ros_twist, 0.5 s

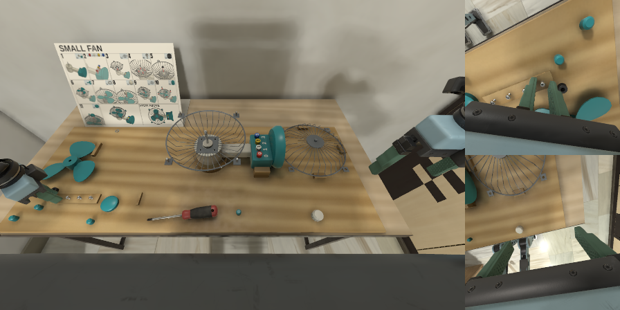R 373 -351 225, 1 0 -100, -2 -100 0, 110. L 389 539 36, 0 -1 -100, 59 81 -1, 22. Base. Head 0 55. Camera 201 0 515, 58 0 -82, 0 -100 0

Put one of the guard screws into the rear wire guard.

right_twist: {linear: {x: 0.000, y: 0.000, z: 0.000}, angular: {x: 0.00, y: 0.00, z: 0.00}}
right_gripper: {position: 0.110}
left_twist: {linear: {x: 0.001, y: -0.003, z: 0.035}, angular: {x: 0.00, y: 0.00, z: 0.00}}
left_gripper: {position: 0.000}
cmd_vel: {linear: {x: 0.000, y: 0.000}, angular: {z: 0.000}}
head: {pan: 0.00, tilt: 0.00}
